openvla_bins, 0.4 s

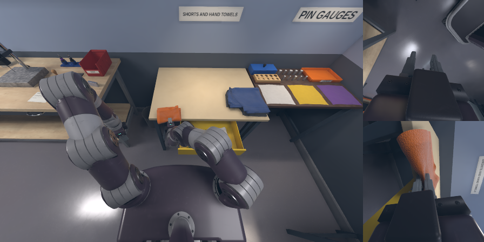R -90 -7 945, -17 -63 75, -4 -76 -65, 10. L -363 95 775, -1 55 83, 50 73 -48, 40. Base. Head 0 56. Camera 1594, 0 -56 -83

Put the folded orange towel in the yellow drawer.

128 126 125 128 128 128 14 128 128 128 128 128 128 108 128 128 128 128 128
